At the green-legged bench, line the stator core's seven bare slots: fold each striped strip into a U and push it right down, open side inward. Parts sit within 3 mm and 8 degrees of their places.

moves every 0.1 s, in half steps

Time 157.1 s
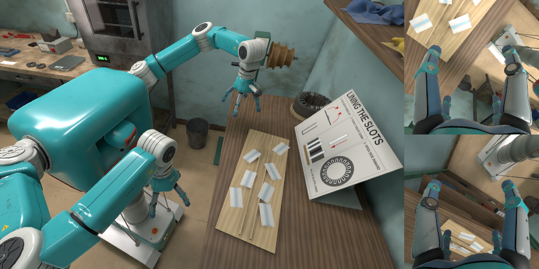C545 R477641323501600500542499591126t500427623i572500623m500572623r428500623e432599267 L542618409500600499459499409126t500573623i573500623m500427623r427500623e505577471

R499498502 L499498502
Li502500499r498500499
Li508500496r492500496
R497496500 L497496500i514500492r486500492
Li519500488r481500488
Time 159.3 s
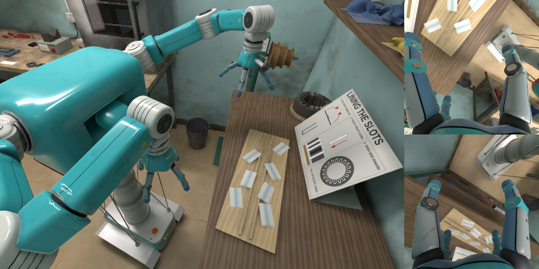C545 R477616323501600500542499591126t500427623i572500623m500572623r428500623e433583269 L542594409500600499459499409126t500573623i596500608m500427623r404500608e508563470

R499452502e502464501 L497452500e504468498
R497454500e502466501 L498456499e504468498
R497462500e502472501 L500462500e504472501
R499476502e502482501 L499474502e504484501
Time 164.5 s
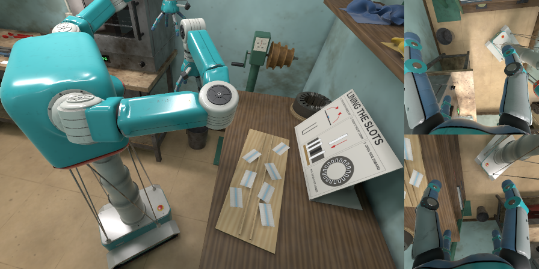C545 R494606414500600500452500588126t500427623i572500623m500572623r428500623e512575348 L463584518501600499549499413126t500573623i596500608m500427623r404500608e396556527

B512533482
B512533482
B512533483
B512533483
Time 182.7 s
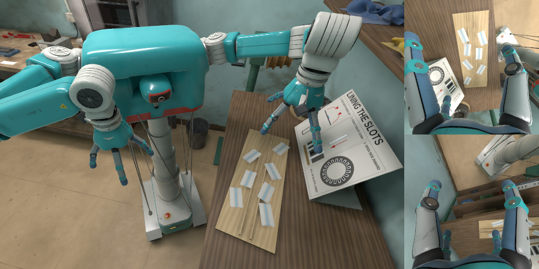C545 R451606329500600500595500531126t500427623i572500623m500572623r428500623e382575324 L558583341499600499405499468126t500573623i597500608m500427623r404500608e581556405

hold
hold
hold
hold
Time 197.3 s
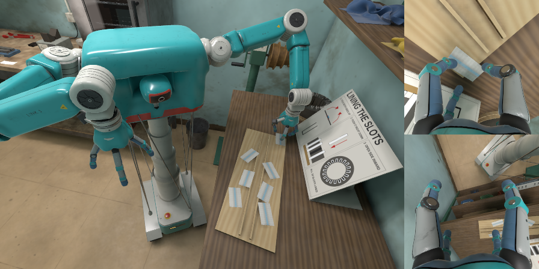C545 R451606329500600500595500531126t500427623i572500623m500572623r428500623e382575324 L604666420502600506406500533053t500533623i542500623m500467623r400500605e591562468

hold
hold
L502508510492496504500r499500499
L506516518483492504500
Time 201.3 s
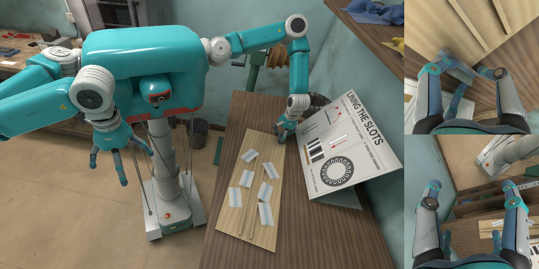C545 R451606329501600500595500531126t500427623i572500623m500572623r428500623e382575324 L605670423504599515403500526029t500523624i542500623m500481623r399500604e593566465

Lm500503499
Lt500498499m500501500
Lt500497498m500502499
hold
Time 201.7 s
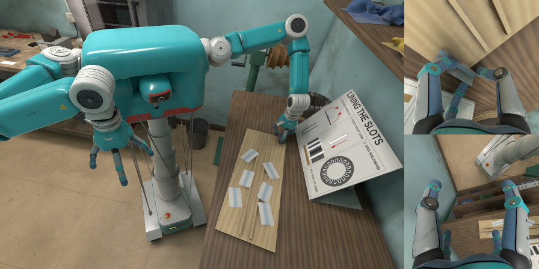C545 R451606329501600500595500531126t500427623i572500623m500572623r428500623e382575324 L605670423504599515403500526025t500521623i542500623m500482622r399500604e593566465

Lt500497498i499500501m500502499
Lt500499500
Lt500501501
Lt500502503
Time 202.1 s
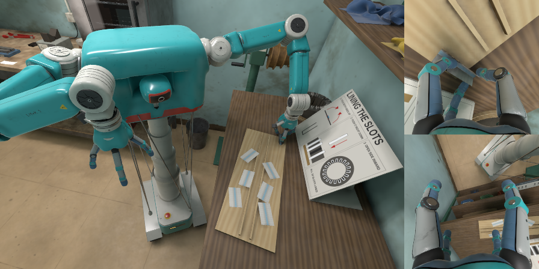C545 R451606329501600500595500531126t500427623i572500623m500572623r428500623e382575324 L605670423504599515403500526025t500521623i542500623m500483622r399500604e593566465

Lt500495502m500505501
Lt500494502
Lt500494501
Lt500490498m500505500
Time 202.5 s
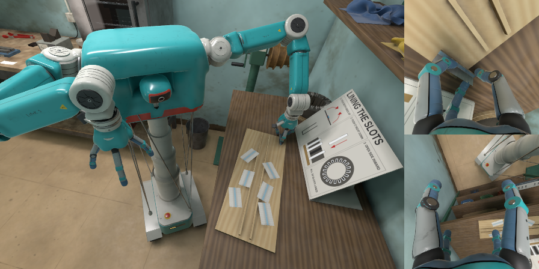C545 R451606329501600500595500531126t500427623i572500623m500572623r428500623e382575324 L605670423504599515403500526017t500516626i542500623m500486623r399500604e593566465

Lt500490496
Lt500494495m500503499
Lt500502498m500500499
Lt500505498m500496500
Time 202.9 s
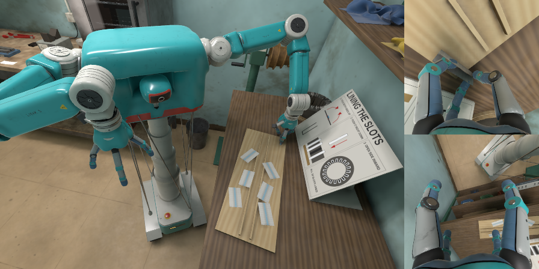C545 R451606329501600500595500531126t500427623i572500623m500572623r428500623e382575324 L605670423504599515403500526014t500513623i542500623m500486624r399500604e593566465

hold
Lt500502501m500500499
Lt500500502m500502498
Lt500499501
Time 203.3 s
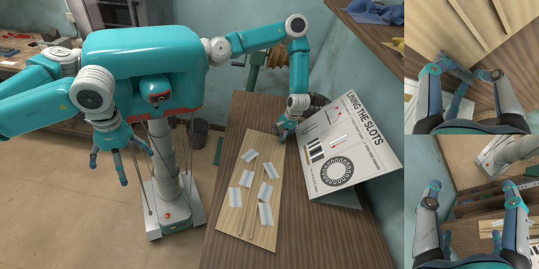C545 R451606329501600500595500531126t500427623i572500623m500572623r428500623e382575324 L605670423504599515403500526019t500516624i542500623m500484623r399500604e593566465

Lm500503499
Lm500503499
Lt500499500m500504500
Lt500498500
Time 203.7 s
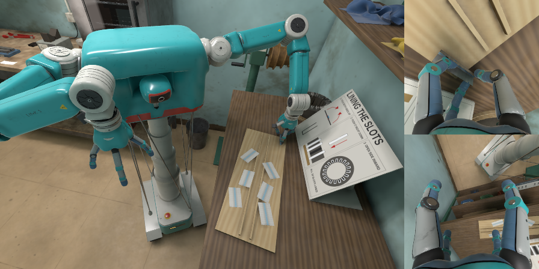C545 R451606329501600500595500531126t500427623i572500623m500572623r428500623e382575324 L605670423504599515403500526016t500515623i542500623m500486623r399500604e593566465

Lt500498499
Lt500498499m500502500
hold
hold
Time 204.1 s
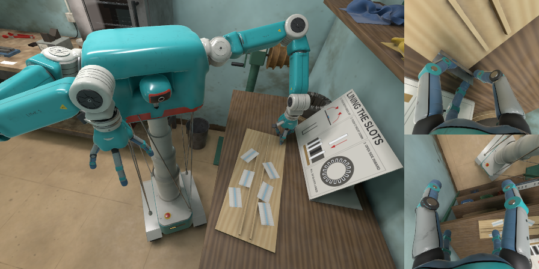C545 R451606329501600500595500531126t500427623i572500623m500572623r428500623e382575324 L605670423504599515403500526015t500514623i542500623m500486624r399500604e593566465

hold
L502500504500500500500
L502500504496500502500
L502500504493500502500
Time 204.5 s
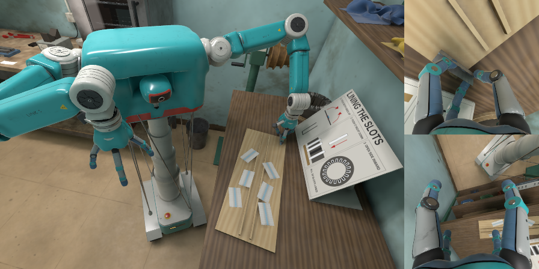C545 R451606329500600500595500531126t500427623i572500623m500572623r428500623e382575324 L605670423504599514403500526015t500514623i542500623m500486624r399500604e593565466

L500498503492500501500
L499498502490500502500t500501500m500497499
L498496496490500502500t500502501m500495500
L497496487490500502500t500502501
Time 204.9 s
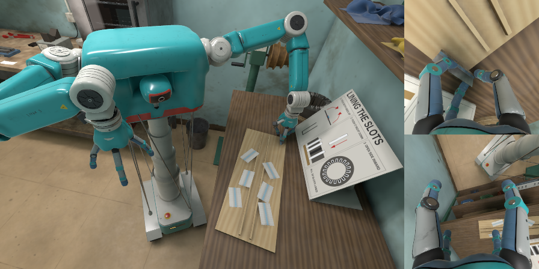C545 R451606329500600500595500531126t500427623i572500623m500572623r428500623e382575324 L605670423502600507403500526018t500515623i542500624m500484623r399500604e592564467

L493496481493500502500m500498499
L494498479494500501500t500499499m500502499
L494498479t500499499
L496498489499500502500m500503500
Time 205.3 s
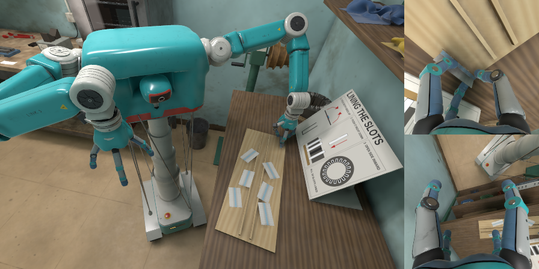C545 R451606329500600500595500531126t500427623i572500623m500572623r428500623e382575324 L604670418501600502404501526019t500516623i542500624m500483623r399500604e592565467

hold
Lt500499500m500503500
Lt500498500m500504500
Lm500504500
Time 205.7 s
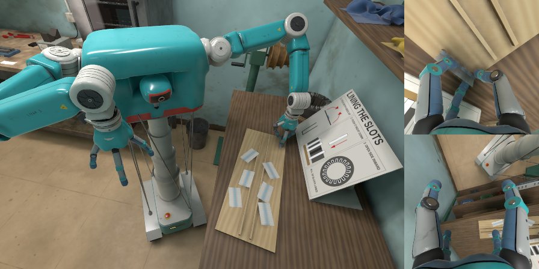C545 R451606329500600500595500531126t500427623i572500623m500572623r428500623e382575324 L604670418501600502403500526016t500515623i542500624m500486624r399500604e593565466

Lt500498500
Lm500502499
Lm500499499
Lt500500499i511500500m500496500
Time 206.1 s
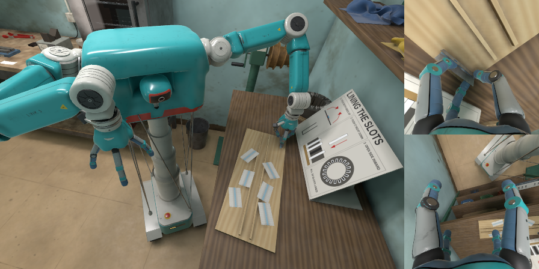C545 R451606329500600500595500531126t500427623i572500623m500572623r428500623e382575324 L604670418501600502403500526014t500514623i542500624m500487623r399500604e592565466

Lt500501499m500495500
Lt500502499i511500500m500496500
Lt500501500i511500499m500500499
Li511500498m500502500
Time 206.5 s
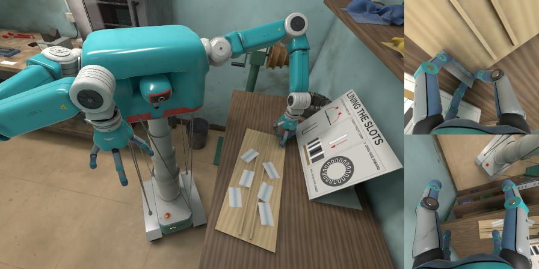C545 R451606329500600500595500531126t500427623i572500623m500572623r428500623e382575324 L604670418501600502403500526020t500516623i556500624m500482623r399500604e592565466

Li511500498
Li511500497m500502500
Li511500497
Lt500499500i511500497
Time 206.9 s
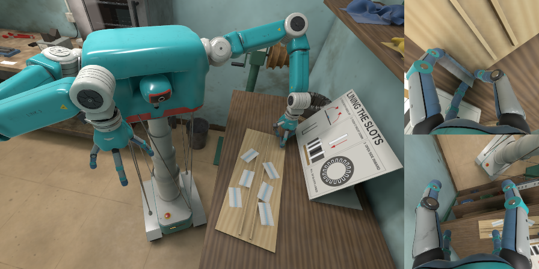C545 R451606329500600500595500531126t500427623i572500623m500572623r428500623e382575324 L604670418501600502403500526019t500516623i567500621m500484623r399500604e592565466

Lt500498500i511500496m500503499
Li510500496m500504499
Lt500498501i510500495m500504499
Li508500496m500504499
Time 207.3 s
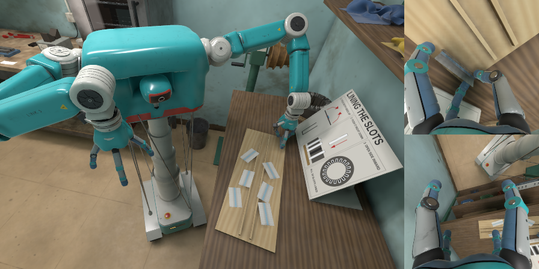C545 R451606329500600500595500531126t500427623i572500623m500572623r428500623e382575324 L604670418501600502403500526015t500514623i580500617m500486623r399500604e592565466

Lt500499500i506500497m500502500
Lt500500499i505500498m500499500
Lt500501498i504500498m500497501
L499498502497500500500t500502498i504500498m500495501
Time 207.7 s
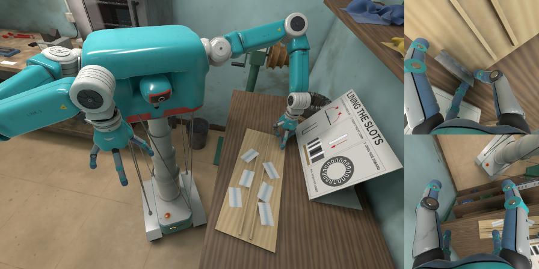C545 R451606329500600500595500531126t500427623i572500623m500572623r428500623e382575324 L604670418501600502404500526016t500515623i587500613m500485623r399500604e592565466

L499500502493500502500i504500498m500497500
L500502503489500504500t500500501m500500499
L500502503490498502500i503500498
L500500503i503500498m500502500
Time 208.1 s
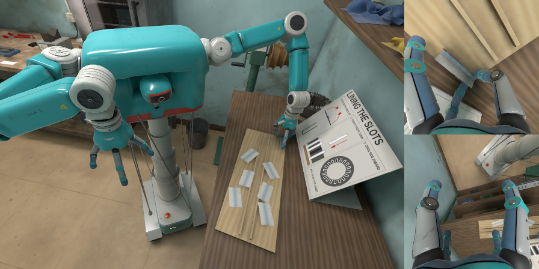C545 R451606329500600500595500531126t500427623i572500623m500572623r428500623e382575324 L604671418499600496403500526018t500516623i591500611m500484623r399500604e592564467

Li503500498
Li503500498
Li503500498
Lt500499499i503500498m500502499
Li503500498
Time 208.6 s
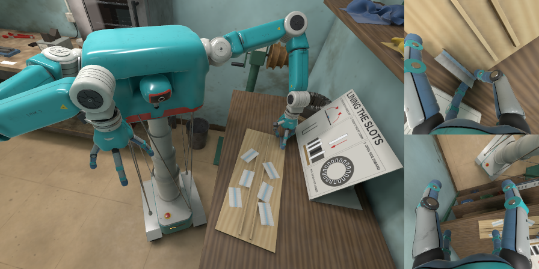C545 R451606329500600500595500531126t500427623i572500623m500572623r428500623e382575324 L604671418499600496403500526018t500515623i594500609m500484623r399500604e592564468

Lt500498499i503500498m500503499
Li503500498
hold
Lm500501500
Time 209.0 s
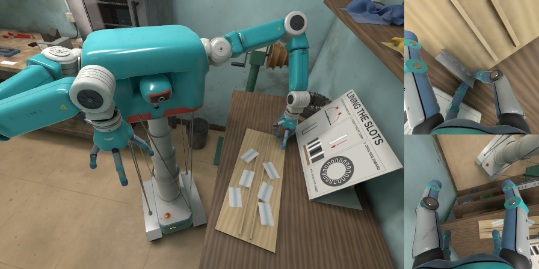C545 R451606329500600500595500531126t500427623i572500623m500572623r428500623e382575324 L604671418499600496403500526014t500514623i598500607m500486623r399500604e592564468

Lt500501501m500499500
Li498500502r505500505
Lt500497499i496500504m500505498r506500506
Li495500504r506500506
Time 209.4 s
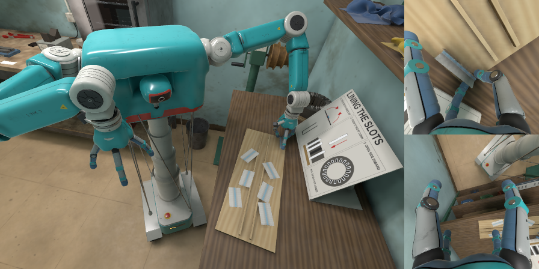C545 R451606329500600500595500531126t500427623i572500623m500572623r428500623e382575324 L604671418499600496403500526015t500515623i597500608m500486623r402500607e592564468

Li495500504r505500505
Lt500498499i495500504r505500504
L500496500t500498499i495500504
Lr503500502
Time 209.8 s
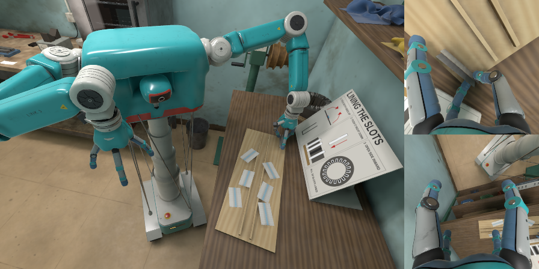C545 R451606329500600500595500531126t500427623i572500623m500572623r428500623e382575324 L604671418499600496403500526009t500512622i591500613m500490622r408500612e592564468

Li496500503r504500503
L499496502r504500503
hold
hold
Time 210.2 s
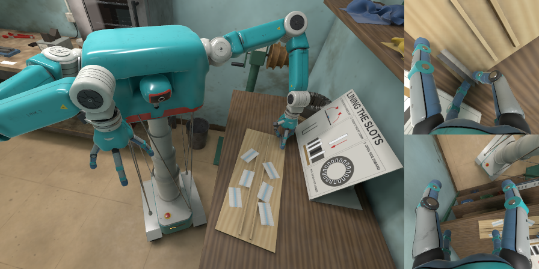C545 R451606329500600500595500531126t500427623i572500623m500572623r428500623e382575324 L604671418499600496403500526008t500512622i587500615m500490622r412500615e592564468

hold
hold
Lr501500500
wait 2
L500492503490500502500
L500484503483500504500
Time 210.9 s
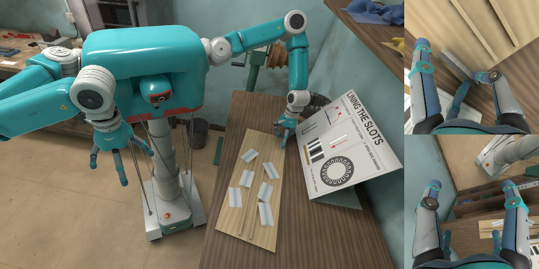C545 R451607329500600500595500531126t500427623i572500623m500572623r428500623e382575324 L604670418498600491403500526008t500511622i587500616m500490622r414500616e591563468

L501478506481500505500
L500472503481500505500
L500466500486500504500
L498460499493500502500
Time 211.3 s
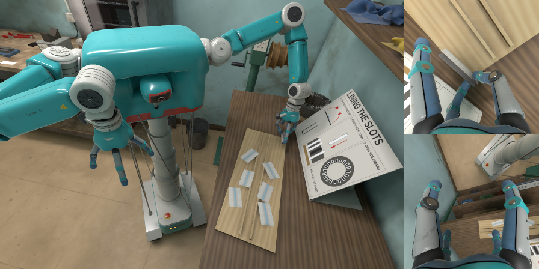C545 R451606329500600500595500531126t500427623i572500623m500572623r428500623e382575324 L604664418495598480403500526008t500511622i587500616m500490622r414500616e588558472

L498454496494500501500
L500450497493500502500e481480526
L505452507493500502500
L511456515492500504500
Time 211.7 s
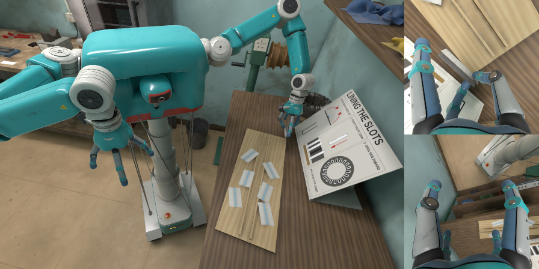C545 R451606329500600500595500531126t500427623i572500623m500572623r428500623e382575324 L605654418494597476403500526008t500511622i587500616m500490622r414500616e584553477

L518464528489500504500
L526470535483500504500
L527478536482500503500
L523484529485500503500
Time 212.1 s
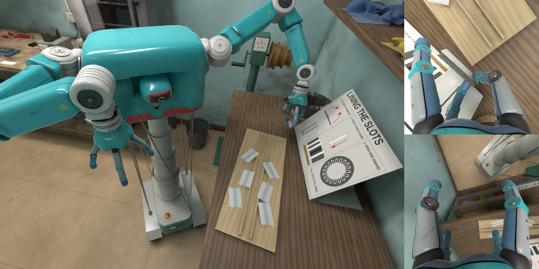C545 R451606329500600500595500531126t500427623i572500623m500572623r428500623e382575324 L610648425491593465403501526008t500511622i587500616m500490622r414500616e580550484

L512492517i499500500m500502499
hold
L499498502
Lm500501500
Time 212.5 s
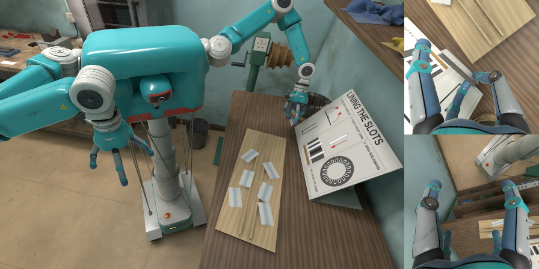C545 R451606329500600500595500531126t500427623i572500623m500572623r428500623e382575324 L611648426491592463403501526007t500511622i586500616m500491621r414500616e579550485

hold
hold
L491514490503500500500
L481532476508500499500
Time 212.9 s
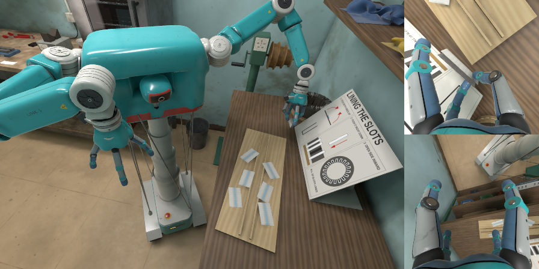C545 R451606329501600500595500531126t500427623i572500623m500572623r428500623e382575324 L609650425491593464403500526007t500511622i586500616m500491622r414500616e579550484

L474544468513500497500m500502499
L473550467514500496500
L478550474512500495500
L484548482511500496500
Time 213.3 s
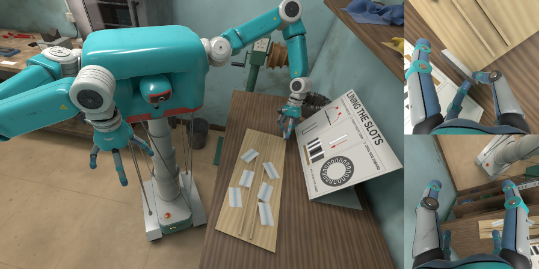C545 R451606329500600500595500531126t500427623i572500623m500572623r428500623e382575324 L604661418494596474403501526007t500511622i586500616m500491621r414500616e586554476

L492542491510500498500m500501500
L497534497507500498500
L499524502504500498500
L500518503
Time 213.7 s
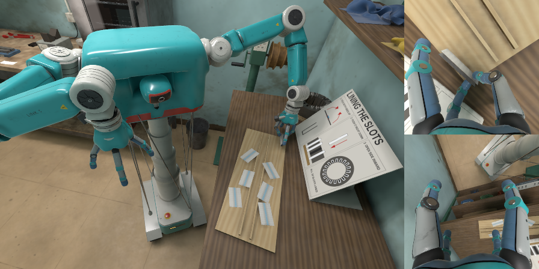C545 R451606329500600500595500531126t500427623i572500623m500572623r428500623e382575324 L604669417495597478403500526007t500511622i586500616m500491622r414500616e589560471

L500512503
L499508502
L500504500
hold
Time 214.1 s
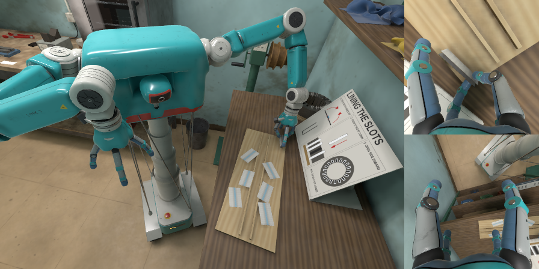C545 R451606329500600500595500531126t500427623i572500623m500572623r428500623e382575324 L604671417495597478403501526007t500511622i586500616m500491622r414500616e590561470

L499498502
L499498502t500499500
hold
hold
L499500502m500502499
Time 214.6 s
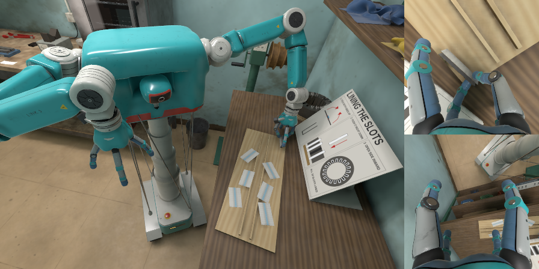C545 R451606329500600500595500531126t500427623i572500623m500572623r428500623e382575324 L604671418495597478403501526007t500511622i586500616m500491622r414500616e590561470

Lt500499500
L499500502
L500500500
Lt500498499
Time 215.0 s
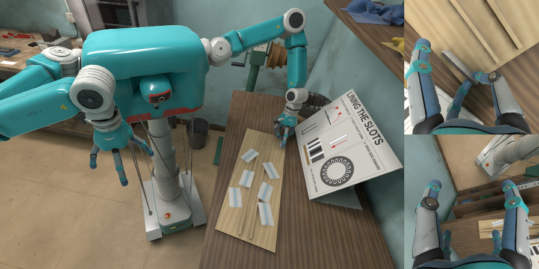C545 R451606329500600500595500531126t500427623i572500623m500572623r428500623e382575324 L604671417495597478403501526005t500511622i586500616m500492621r414500616e590562470

hold
hold
hold
L500498503
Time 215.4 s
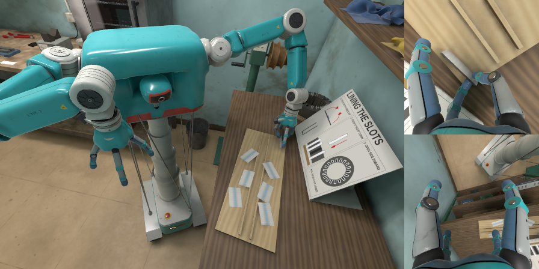C545 R451606329500600500595500531126t500427623i572500623m500572623r428500623e382575324 L604672417495597478403501526005t500510622i586500616m500492621r414500616e591562470

L500490503
L499478502
L498462499506500499500
L498448499513500497500
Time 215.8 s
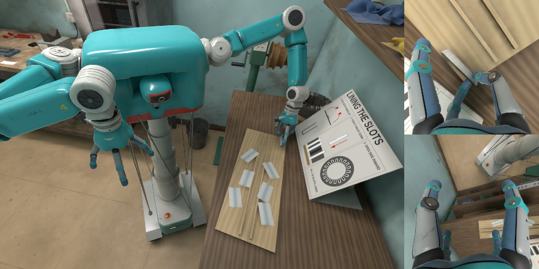C545 R451606329500600500595500531126t500427623i572500623m500572623r428500623e382575324 L604667418495598480403500526005t500510622i586500616m500492621r414500616e589559472

L503438503518500494500
L508432509524500494500
L516434518526500493500
L522444526526500493500
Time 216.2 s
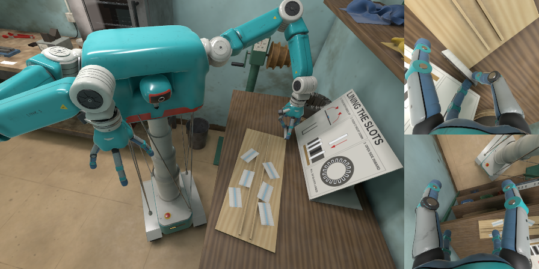C545 R451606329500600500595500531126t500427623i572500623m500572623r428500623e382575324 L606654420499600496403500526004t500510622i586500616m500492621r414500616e586554474

L525456529524500494500
L521468525518500494500
L513482519511500496500
L506492508
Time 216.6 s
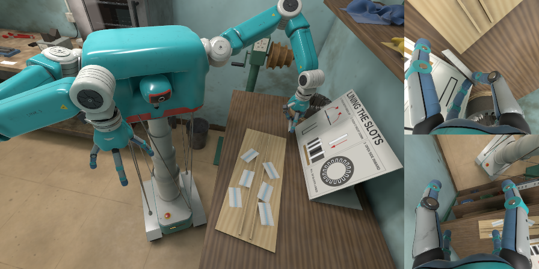C545 R451606329500600500595500531126t500427623i572500623m500572623r428500623e382575324 L610647425503600509403501526004t500510622i586500616m500492621r414500616e585552475

L502496504502500501500
L499498502
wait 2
Li498500501
Li497500502
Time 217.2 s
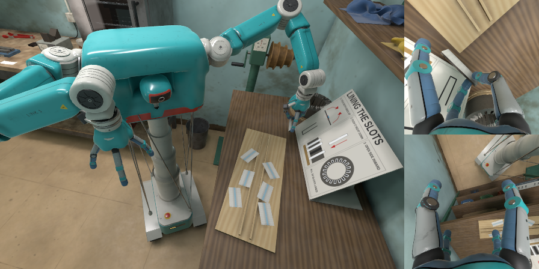C545 R451606329500600500595500531126t500427623i572500623m500572623r428500623e382575324 L610647425503599510403500526004t500510622i585500616m500492621r414500616e585553475

hold
Li497500502
Li497500502
hold
Li497500502
Li497500502
hold
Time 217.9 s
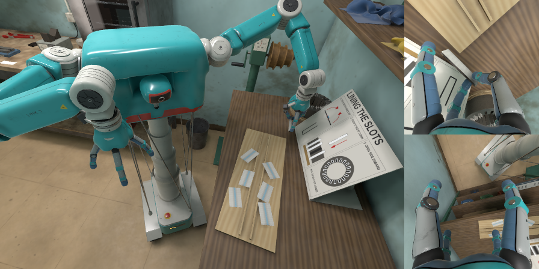C545 R451606329500600500595500531126t500427623i572500623m500572623r428500623e382575324 L610647425503599510403500526004t500510622i580500620m500492621r414500616e585553475

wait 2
Li497500501
hold
Li497500501
Li497500501
Li497500501
Li497500501
Li497500501
Li497500501
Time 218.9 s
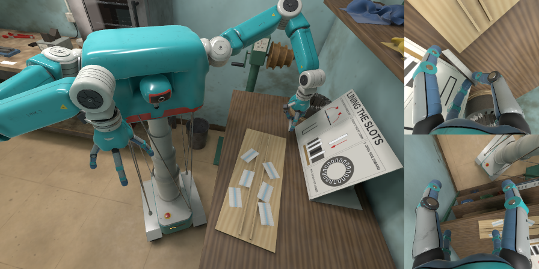C545 R451606329500600500595500531126t500427623i572500623m500572623r428500623e382575324 L610647425503599510403500526004t500510622i572500623m500492621r414500616e585553475

Li497500501
Li497500501
Li497500501
L501496506500498500500i494500502
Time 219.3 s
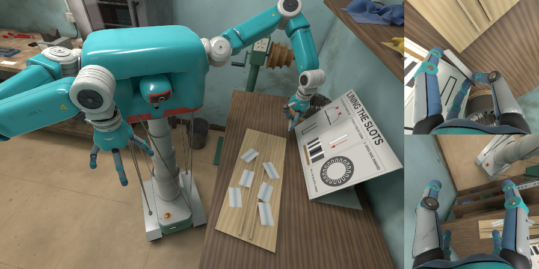C545 R451606329500600500595500531126t500427623i572500623m500572623r428500623e382575324 L610647425503599510403500526004t500510622i569500624m500492621r414500616e585553475

L505488525501484498500i494500502
L510480547504468498500i494500502
L513478566506456499500i494500502e478480526
L516478578508448499500i494500501e477482528
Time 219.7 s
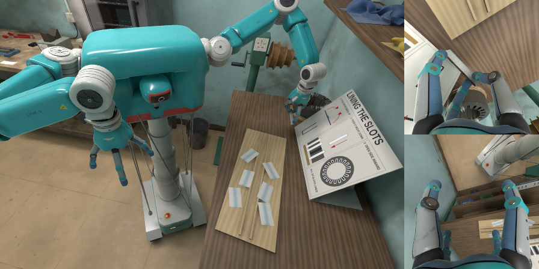C545 R451606329501600500595500531126t500427623i572500623m500572623r428500623e382575324 L612643436500599513400500500004t500510622i562500626m500492621r414500616e582549479

L518484582508446499500i494500501
L519490586507444501500i494500501
L519494586507444504500i494500501
L519494586507444504500i494500501
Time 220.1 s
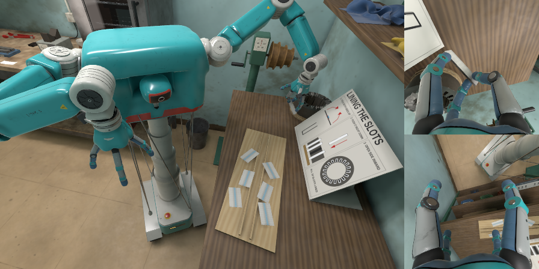C545 R451606329500600500595500531126t500427623i572500623m500572623r428500623e382575324 L616642455492598518409500460004t500510622i555500627m500492621r414500616e577545483

L518496588509446502500i494500501
L518498585507446504500i494500501
L518502585506444505500i494500500
L518504585505446504500i494500500
